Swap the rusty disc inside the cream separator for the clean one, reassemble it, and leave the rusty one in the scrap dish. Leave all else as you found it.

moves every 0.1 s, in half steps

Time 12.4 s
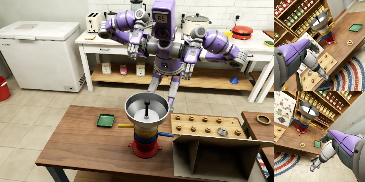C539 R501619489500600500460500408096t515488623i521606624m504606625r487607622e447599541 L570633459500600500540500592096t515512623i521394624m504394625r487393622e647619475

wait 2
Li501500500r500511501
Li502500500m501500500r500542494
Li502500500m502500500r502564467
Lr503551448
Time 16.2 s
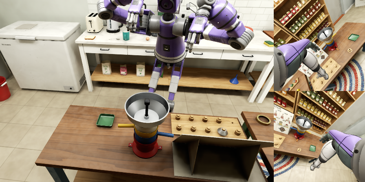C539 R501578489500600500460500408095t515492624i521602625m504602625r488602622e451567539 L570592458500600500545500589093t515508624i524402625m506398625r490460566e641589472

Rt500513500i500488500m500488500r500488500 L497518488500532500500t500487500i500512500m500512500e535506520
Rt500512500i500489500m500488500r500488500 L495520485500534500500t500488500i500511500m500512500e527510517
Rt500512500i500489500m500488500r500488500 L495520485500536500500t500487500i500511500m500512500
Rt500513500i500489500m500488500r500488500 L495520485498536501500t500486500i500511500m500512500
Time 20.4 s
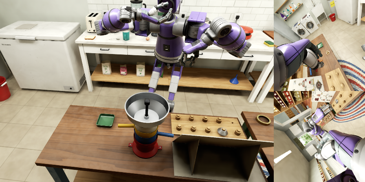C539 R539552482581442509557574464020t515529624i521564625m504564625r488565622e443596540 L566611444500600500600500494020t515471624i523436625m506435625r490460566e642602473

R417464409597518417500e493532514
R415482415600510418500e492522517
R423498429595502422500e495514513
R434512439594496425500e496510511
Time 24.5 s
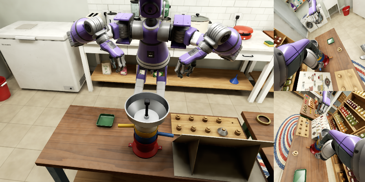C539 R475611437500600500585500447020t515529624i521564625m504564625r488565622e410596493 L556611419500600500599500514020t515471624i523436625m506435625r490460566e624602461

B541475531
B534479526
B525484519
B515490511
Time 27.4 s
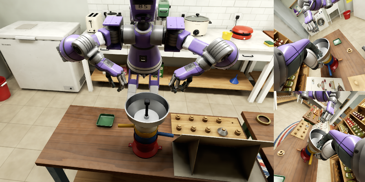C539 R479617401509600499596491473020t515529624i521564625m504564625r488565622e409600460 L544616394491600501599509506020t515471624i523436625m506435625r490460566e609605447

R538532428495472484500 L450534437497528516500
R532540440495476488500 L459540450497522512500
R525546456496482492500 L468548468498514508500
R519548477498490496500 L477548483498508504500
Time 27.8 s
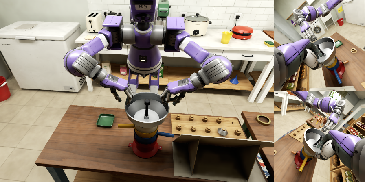C539 R485626390517599499598483490020t515529624i521564625m504564625r488565622e421606451 L535626385483598502598518491020t515471624i523436625m506435625r490460566e596610439

R511544491e508518498 L488542493
R508538498498500500500e498514504 L494536498
R506532500 L494532500500500500500
R502520500 L496520502
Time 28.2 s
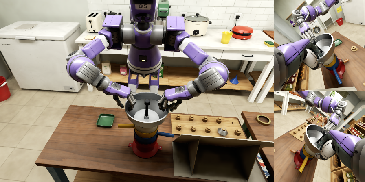C539 R487634389517598498598483491020t515529624i521564625m504564625r488565622e422609451 L533634384483598502598518490020t515471624i523436625m506435625r490460566e595614439

hold
hold
hold
Rt500503500i500497500m500497500r500497500 Lt500498500i500501500m500502500
Rt500505500i500495500m500495500r500495500 Lt500496500i500503500m500504500
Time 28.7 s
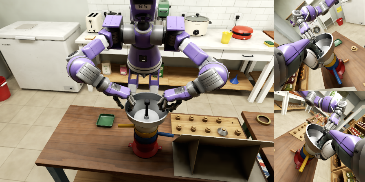C539 R487634389517598498598483491017t515530625i521563625m504562626r488563622e422610451 L533634384483598502598518490019t515470624i523436625m506436625r490460566e595614439

Rt500505500m500495500r500495500 Lm500504500
Rt500505500i500495500m500494500r500494500 Lt500496500i500503500m500504500
Rt500505500i500495500m500495500r500494500 Lt500497500i500503500m500504500
Rt500505500i500495500m500494500r500494500 Lt500497500i500503500m500504500
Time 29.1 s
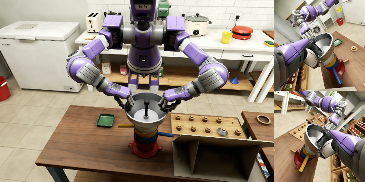C539 R487634389517598498598483491006t515536625i521558626m504556626r487558622e422610451 L533634384483598502598518490011t515466624i523440625m506441625r490460566e595614439

Rt500503500i500495500m500494500r500500499 Lt500497500i500504500m500505500
Rt500500499i500495500m500498500r500501499 Lt500497500i500504500m500505500
Rt500507498i500498499m500498499r500497499 Lt500497500i500504500m500505500
Rt501515495i499495497m500496497r500498499 Lt500497500i500504500m500504500
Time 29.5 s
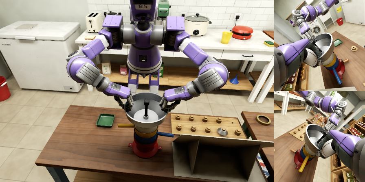C539 R487634389517598498598483491002t515536625i521553626m504554626r487557622e422610451 L533634384483598502598518490003t516463624i523444625m506446626r490460566e595614439

Rt502523491i499491495m500494496r501497499 Lt499501500i500504500m500499500
Rt503522491i499490495m501493496r501496499 Lt500493498i500502499m500503498r500500499
Rr501497499 Lt501485494i499505497m500507496r500500497
Rm501492496 Lt502481493i498506497m499509496
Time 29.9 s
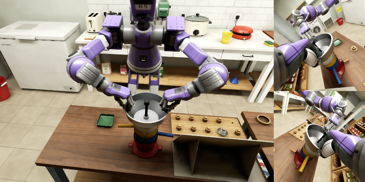C539 R487634389517599498598483491000t515539624i520553624m505554625r488557622e422610451 L533634384483598502598517490000t515461624i524446625m507447625r490460565e595614439

Rt502521492r500496498 L500500500t502483493i498507497m499508496r500500497
Li498508497m499508496r500500497
Lt502483493m500509495
Lr500500497
hold
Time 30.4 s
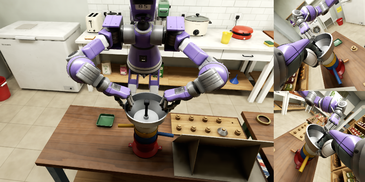C539 R487634389517598498598483491000t515539624i520553624m504554625r487556621e422610451 L533634384483598502598518490000t515461624i523446625m507448625r490460561e595614439

R500496500 L500496500t503482493i499508497r500499497
R500478500 L500478500t503481493r500499497
R494460502 L494460504t503481492i498509496m498509495
R471462518 L471462520r500499498e500482496
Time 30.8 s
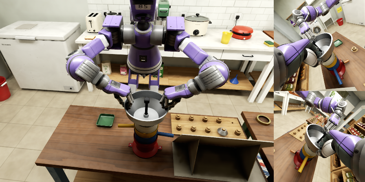C539 R487631389517598498598483491000t515539624i520553624m504554625r487556621e422608451 L533631384482598502598518490000t515461624i524446625m508448625r490459558e595612439

R444476535 L444476537
R427490549 L427490549
R419498553i500491497 L417498553
R419502553e436502560 L417502553
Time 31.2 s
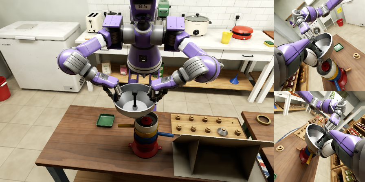C539 R472627399517599498598483491000t515539624i520553624m504554625r487557621e410609460 L518627394483599501598517490000t515461624i523446625m507448625r490458556e593613438

R419502553e440498564 L419502553
R419502553e448500563 L419500553
R419502553e452500565 L419500553
R419504553e456498567 L419504553e465500486
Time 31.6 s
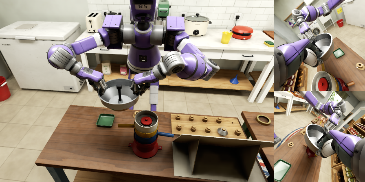C539 R454627410517598498598483490000t515538624i521552625m504554625r487557621e398609474 L500627406483599502598517490000t515461624i523446625m507448625r490458556e587615436

R417502553e460494569 L417502553
R415502553 L415500553
R419504553 L419502551
R419500553 L419500551
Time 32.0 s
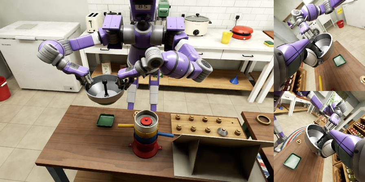C539 R436628422517598498598483491000t515538624i521552625m504554625r487557621e390607489 L482628417483599502598517490000t515461624i523446624m507448625r490458556e577615432

R417502553 L417502553
R417502553 L417502555
R415504555 L415502555
R417506553 L419504553e434490494
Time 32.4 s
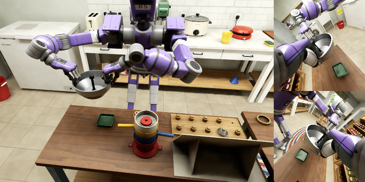C539 R420628432517598498598483491000t515538624i521552625m504554625r487556621e386604503 L466628428483599502598517490000t515461624i523446624m507448625r490458556e563614430

R419512551 L419510551e432492498
R421526551 L421524551e432504504
R427540547 L429540546i499508497r500499499e438516510
R438558540 L440558540e451528513
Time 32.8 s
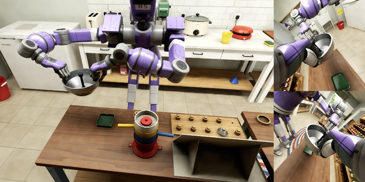C539 R400633444517598498598482491000t515538624i521552625m504553625r487556621e384600513 L446634440483599502598517490000t515461624i523446625m507448625r490458556e548615431

R450576533 L450572531e461538516
R465588522 L465586522e477546517
R479592513 L479592513
R490598505 L490594507
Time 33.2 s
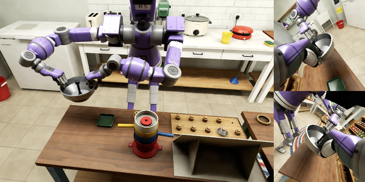C539 R392651450518598498598482491000t515538624i521552625m504553625r487556621e384600516 L438652445483599502598517490000t515461624i523446625m507448625r490457555e542624434

R498600502 L498598502
R500598500 L502596500
R500598500 L502596500
R500590500 L500590500
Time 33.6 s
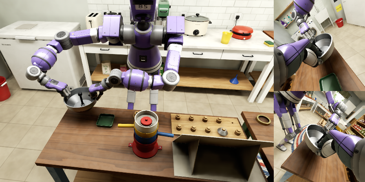C539 R392673450518598499598482491000t515538624i521553625m504554625r487556621e385607512 L438673446483598502598517490000t515461624i523446625m507448625r490457555e544635439

R500576500 L500576500e501528518
R500554500 L500552502e501516510
R500536500 L500536500
R500524500t503521491i500492496e501506490 L500524500
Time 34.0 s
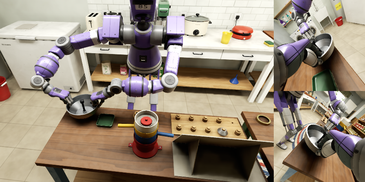C539 R392686450517598499598482491000t515538624i521553625m504554625r487556621e386613509 L438686445483598502598517490000t515461624i523446625m507448625r490457555e544640442

R500518500 L500518502
R500510500 L500512500
hold
hold
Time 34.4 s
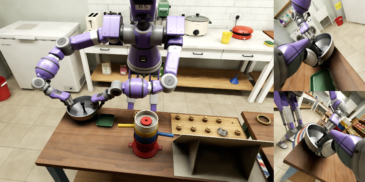C539 R392689450517598498598483491000t515539624i522553625m504554625r487556621e386614508 L438689446483598502598518490000t515461624i523446625m507448625r490457555e544642443

Lt504481492
R502500500t502516494i499494498m500494497 Lt503485495i499506498m499507497
Rt501505498i500498499m500498499r500499500 Lt501495498i500502499m500502499
Rt500499500i500501500m500501500r500501500 Lt500501500i500499500m500499500
Rt500499500i500502500m500501500r500502500 Lt500501500i500499500m500499500
Rt500499500i500502500m500502500r500502500 Lt500501500i500498500m500498500
Rt500499500i500503500m500503500r500503500 Lt500501500i500497500m500498500
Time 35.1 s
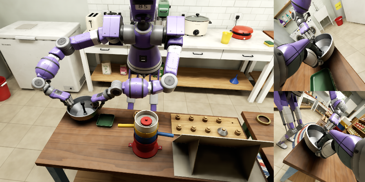C539 R392689450517598498598483491004t515536625i522555625m504555626r487558621e386614508 L438689446483598502598518490003t515463624i524445625m507446625r490457555e544641443

Rt500495500i500506500m500507500r500506500 Lt500505500i500494500m500493500r500501502
Rt500490500i500512501m500512500r500511500 Lt500512500i500489500m500487500r500501505
Rt500485500i500516501m500515500r500513500 Lt500516500i500484500m500483500r500501506
Rt500483500i499518501m500517500r500517500 Lt500518500i500482500m500481500r500501505
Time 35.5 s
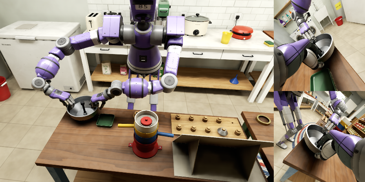C539 R392689450517598498598483490025t515527625i522566625m504567626r487569622e386614508 L438689446483598502598518490026t515474624i524433625m507434625r490458560e544641443

Rt500482500i499518500m500518500r500516500 Lt500519500i500481500m499481500r500501505
Rt500482500i499518500m500517500r500518500 Lt500518500i500483500m499483500r500501504
Rt500488500i500512500r500511500 Lt500511500r500501503
hold
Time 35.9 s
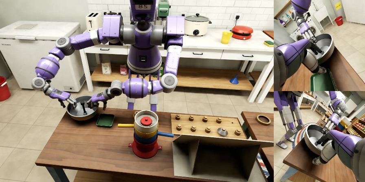C539 R392689450517598498598483490064t515507625i521587626m504586626r487588622e386614508 L438689446483598502598518490065t515493624i524413625m506414625r490459565e544641443

Lr500500501
hold
Rm500501500
hold
R500496500 L500496500
R500476500 L502476500
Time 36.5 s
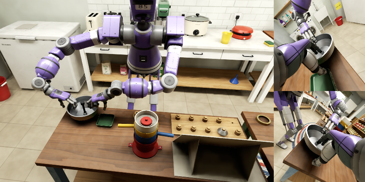C539 R392689450517598498598483490071t515504625i521590626m504590626r487590622e386613508 L438689446483598502598518490071t515496624i524410625m506411625r490459566e544641443

R502454496500502500500 L504452498500498500500
R519436485504512498500 L521430487504486502500
R538426474508524494500 L541418475510476503500
R550426465512530493500 L556418467512470503500
